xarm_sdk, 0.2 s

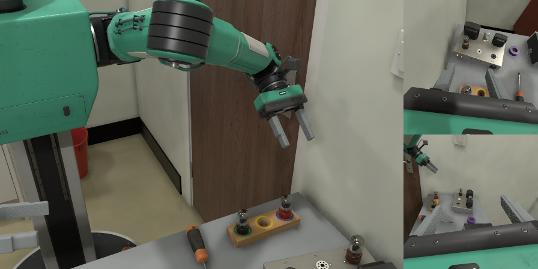R 581 -34 347, 20 98 -7, 92 -16 36, 110. L 442 533 254, 79 1 -62, -1 -100 -2, 58. Camera 1080 0 768, -77 35 -53, 42 91 -1
right.set_servo_cartesian([580.5, -34.3, 347.1, 101.1, -68.3, 158.1])
right.set_gripper_position(850)
left.set_servo_cartesian([442.2, 532.7, 253.9, -178.0, -51.9, -2.0])
left.set_gripper_position(448)

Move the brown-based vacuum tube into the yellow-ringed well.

right.set_servo_cartesian([580.7, -34.2, 347.0, 100.9, -68.2, 158.2])
left.set_servo_cartesian([485.5, 530.4, 219.8, -177.6, -59.0, -1.8])
